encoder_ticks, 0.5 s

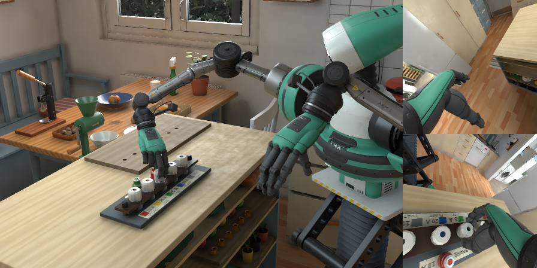R joints -39 114 24 80 -29 70 85, 464 -400 80, -1 -1 -100, 13 99 -1, 40, tips 14 19 124, 24 74 126, 6 74 125, -10 43 56, -22 41 51. L joints 109 58 -68 121 80 -98 60, 443 171 298, 0 0 -100, -100 0 0, 96, tips 15 12 123, 21 -106 124, 4 -106 125, -13 -107 122, -28 -104 102. Torso joints 261. Base. Camera 1019 828 747, -46 -80 -38, -86 51 -2
1604,3350,2322,2964,1713,2844,3016,40,14,19,124,24,74,126,6,74,125,-10,43,56,-22,41,51,3286,2707,1276,3430,2955,938,2734,96,15,12,123,21,-106,124,4,-106,125,-13,-107,122,-28,-104,102,261,0,0,2048

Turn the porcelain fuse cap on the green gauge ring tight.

1403,3577,2417,2739,1677,3193,2440,44,14,18,124,24,77,126,7,77,125,-10,39,64,-21,39,57,3286,2707,1276,3429,2956,938,2734,96,15,12,123,21,-106,124,4,-106,125,-13,-107,122,-28,-104,102,261,0,0,2048
